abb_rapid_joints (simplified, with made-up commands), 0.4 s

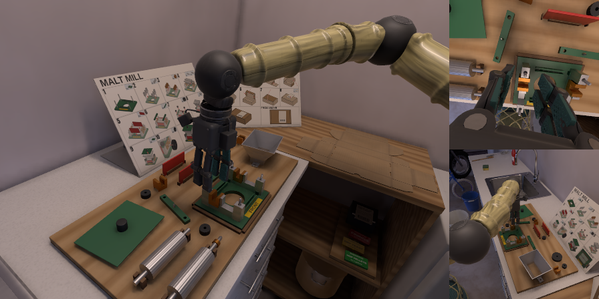R joints 115 33 68 100 -71 -80 -108, 747 -79 1030, 0 0 -100, -19 -98 0, 44. Torso joints 611. Base. Camera 519 312 1363, 40 -77 -50, -86 -50 9
MoveAbsJ [114.6,33.0,68.5,99.8,-70.7,-79.9,-108.1], v10, fine, tool0;
g_MoveTo 43.7;
Set_torso [611.1];
Set_base [0.0,0.0,0.0];

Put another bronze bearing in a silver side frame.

MoveAbsJ [115.3,29.3,65.7,91.9,-68.2,-79.0,-84.2], v150, fine, tool0;
